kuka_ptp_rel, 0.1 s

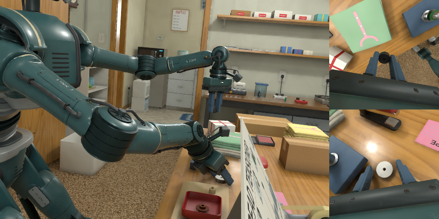R joints 63 22 -84 80 -138 42 37, 603 0 16, 57 40 -71, 57 -82 -1, 56. L joints 78 29 -54 55 -117 107 143, 606 291 169, 0 0 -100, -83 -56 0, 26. Torso joints 332. Base. Camera 409 -873 380, 1 98 -19, 100 1 9

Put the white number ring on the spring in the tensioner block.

R: GRIP(17.5)
L: GRIP(12.1)
